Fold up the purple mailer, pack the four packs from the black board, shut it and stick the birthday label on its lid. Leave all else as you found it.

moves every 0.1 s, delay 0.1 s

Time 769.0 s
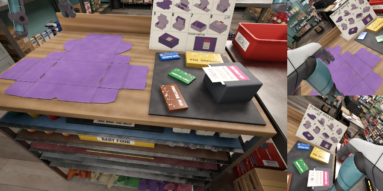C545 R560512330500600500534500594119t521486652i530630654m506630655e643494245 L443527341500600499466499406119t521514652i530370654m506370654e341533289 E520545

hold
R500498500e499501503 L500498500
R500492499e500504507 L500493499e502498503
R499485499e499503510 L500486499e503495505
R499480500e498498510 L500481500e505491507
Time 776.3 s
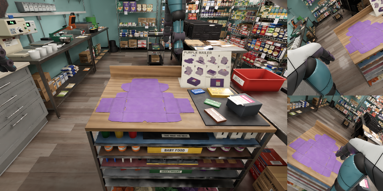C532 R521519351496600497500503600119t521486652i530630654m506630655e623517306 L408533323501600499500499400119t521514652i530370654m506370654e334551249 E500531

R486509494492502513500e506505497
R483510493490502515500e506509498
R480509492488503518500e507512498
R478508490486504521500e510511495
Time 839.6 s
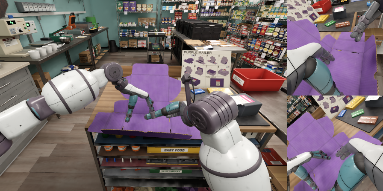C532 R523590363422553533557540571119t522486652i529630654m506631654e591643269 L496611385510594468420489441119t522514652i530370654m506370655e389575312 E500531

R552509524501487505500e530496483 L503492490494484501500
R551513524502489506500 L503495488494484501500
R549514525502490506500 L503497487494483501500
R546515527502490506500 L503497486495483502500
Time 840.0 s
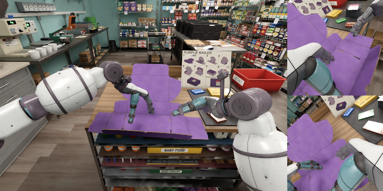C532 R544594372413546517538543582119t522486652i529630654m506631654e602641264 L498608380517591463437481425119t522514652i530370654m506370655e385573310 E500531

R542515529502490505500 L502497486495484502500
R535517534500491505500 L503498486494484501500e493494497
R526518539499492505500 L503498487494484501500
R517519545498493504500 L502502489495485501500
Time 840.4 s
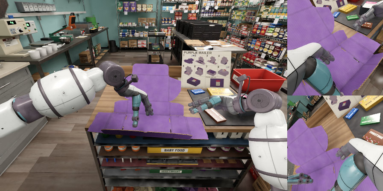C532 R561599386408538503521544587119t522486652i529630654m506631654e606636269 L499607374524589461458473413119t522514652i530370654m506370655e382571308 E500531

R510520549497493503500 L502509490496488501500
R505520551496493502500 L502520493497491501500
R503520549496495502500 L501528497498494501500
R501513531497498501500 L501526499
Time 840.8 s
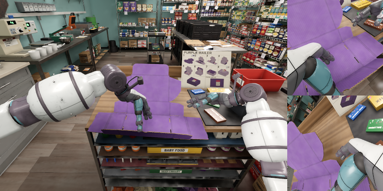C532 R565607406406532490507549587119t522486652i529630654m506631654e603625286 L501612370530587460474467409119t522514652i530370654m506370655e381574307 E500531

R499505511 L501518499
R499500500500501498500 L500513498500500500500
L501517498m499497500e500505499
L501517499m498497500
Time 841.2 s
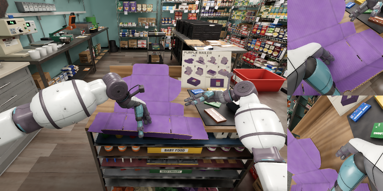C532 R566609411406532488506551586119t522486652i529630654m506631654e603623289 L501618371531588463476469408119t522515651i530370654m507372654e381576307 E500531

Lt499498501m498496501
Lt499496501m497495501
Lt498495502m496494501
L501514498494501500500t498493502m496493501
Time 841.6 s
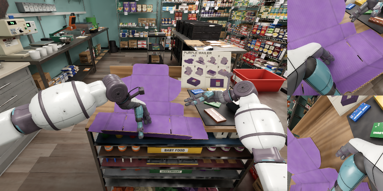C532 R565609411406532488507551586119t522486652i529630654m506631654e603623289 L501618371531588465476471407119t522518650i530370654m508374654e380576306 E500531

Lt498492502m496492501
R501502502 Lm496492501
Lt499492502m496492501
Lt498493502m496491501
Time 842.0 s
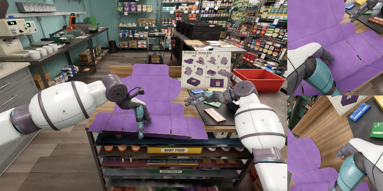C532 R566609411406532488507551586119t522486652i529630654m506631654e603623289 L501618371531588465476471407119t521516650i530370654m506372654e380576307 E500531

Lm496491501
Lt498496501m496491501
Lt498498500m496490500
Lt498500499
Lt498503499m496489500
Lt498503500
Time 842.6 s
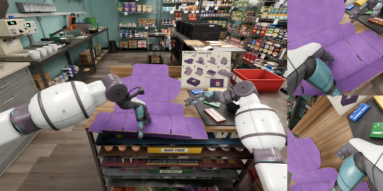C532 R566609411406532488507551586119t522486652i529630654m506631654e603623289 L501617371531588465476472407119t521518648i530370654m506372655e380576307 E500531

L500516500m496488499
R495502502500499501500 L500516500t501494503m498495499
R482503501499497502500 L500516502492502501500t502488505i500503501m499498500
R472503498499496502500 L500515504491503501500t502486505i500504501m499500500
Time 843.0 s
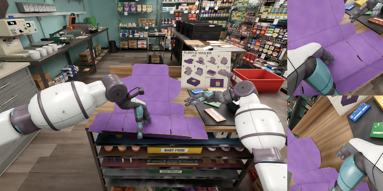C532 R564609411406531487505551586119t522486652i529630654m506631654e601624290 L501618372531588465476472407119t520519650i530370654m507373654e380576307 E500531

R472502491500496502500 L500514505491503500500
R479501482502497501500e491515488 L501515504492503500500
R488499474504498500500 L501515504493503501500m498497501
R492499468505499499500 L501515504493503501500
